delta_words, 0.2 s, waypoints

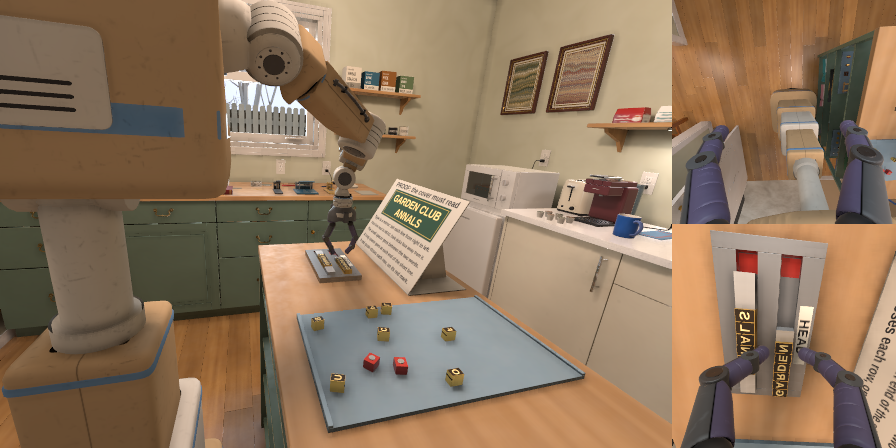R 34 357 947, 1 100 1, 95 -1 32, 33, tips 0 -25 146, 0 25 146. L -571 15 808, 0 100 0, 96 0 28, 126, tips 0 75 146, 0 -74 147. Base. Camera 416, 2 27 96, 100 -6 0

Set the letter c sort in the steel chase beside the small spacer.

R right 7 up 12 near 35 tipnear 1 ccw 12 open 1t500500500i500501500 L right 0 tipaway 0 B500500500
